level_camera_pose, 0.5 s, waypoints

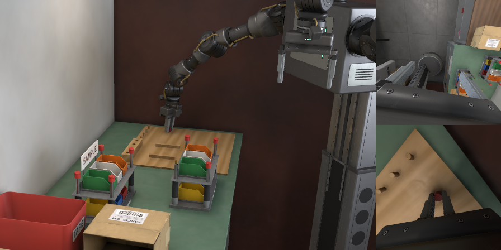R -56 815 2301, -8 99 6, 62 0 78, 18. L 307 295 1239, 0 100 0, -95 0 32, 110. Base. Camera 840, 1 33 95, 100 -4 0
R486704825492599506562500578018 L577574560500600500405500532110 B500500500

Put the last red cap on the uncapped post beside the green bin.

R486699821492599506560500580000
